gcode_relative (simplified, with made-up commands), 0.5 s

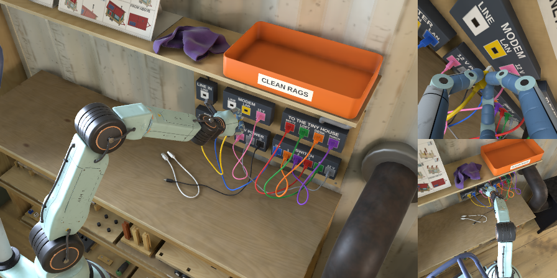R 670 -194 294, 88 -4 -48, 18 -90 39, 7, tips 0 -15 146, 5 3 143, -12 8 147. Base. Camera -344 -696 1298, 61 38 -70, 52 -85 0

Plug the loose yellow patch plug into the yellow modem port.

G91 G1 X-10.2 Y5.7 Z2.6 A-6.9 B-1.0 C-6.1 S0.0
